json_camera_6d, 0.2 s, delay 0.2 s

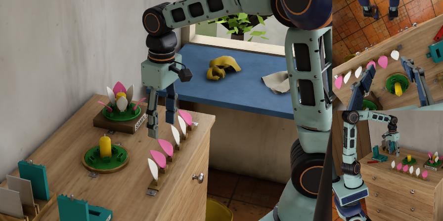R -10 33 1294, 0 87 50, -52 42 -74, 72. Base. Camera 853, 0 -87 -50
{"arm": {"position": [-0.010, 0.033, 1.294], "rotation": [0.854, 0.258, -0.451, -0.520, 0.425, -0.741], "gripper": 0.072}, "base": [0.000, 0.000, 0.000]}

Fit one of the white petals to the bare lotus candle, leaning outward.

{"arm": {"position": [-0.030, 0.099, 1.308], "rotation": [0.936, 0.181, -0.302, -0.352, 0.467, -0.811], "gripper": 0.037}, "base": [0.000, 0.000, 0.000]}
